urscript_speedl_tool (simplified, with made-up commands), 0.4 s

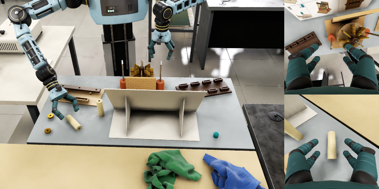R -365 892 901, 50 66 -56, -75 0 -67, 64, tips 18 -40 131, 19 40 131, -19 40 131, -19 -40 131. L 83 692 1096, 0 100 0, -97 0 23, 63, tips 19 40 131, 19 -40 131, -19 -40 131, -19 40 131. Base. Camera 1754, -1 65 76, 100 1 0

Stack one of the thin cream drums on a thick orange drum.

right: speedl(in_tool([-0.026, -0.003, 0.027, 0.02, 0.00, -0.01]), a=5)
right: rq_move(160)
right: set_thumb([0.000, 0.030, 0.000])
right: set_index([0.000, -0.029, -0.001])
right: set_middle([0.000, -0.030, 0.001])
right: set_ring([0.000, 0.029, 0.000])
left: speedl(in_tool([0.000, 0.000, 0.000, 0.00, 0.00, 0.00]), a=5)
left: rq_move(110)
left: set_thumb([0.000, 0.000, 0.000])
left: set_index([0.000, 0.000, 0.000])
left: set_middle([0.000, 0.000, 0.000])
left: set_ring([0.000, 0.000, 0.000])
set_base([0.000, 0.000, 0.000])
